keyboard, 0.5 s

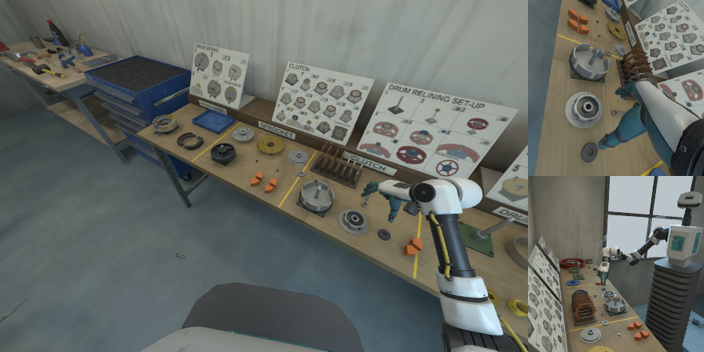R 391 561 353, 0 100 0, -43 0 90, 96, tips 15 -9 124, 24 104 125, 6 106 126, -10 40 66, -21 39 60. Base. Camera 678, 0 75 66, 100 0 0

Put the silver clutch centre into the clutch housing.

> a41 f50 w4 q8 x7 thumb 0 -1 -1 index 0 -3 1 middle 0 -4 0 ring 0 -1 0 little 0 -1 0
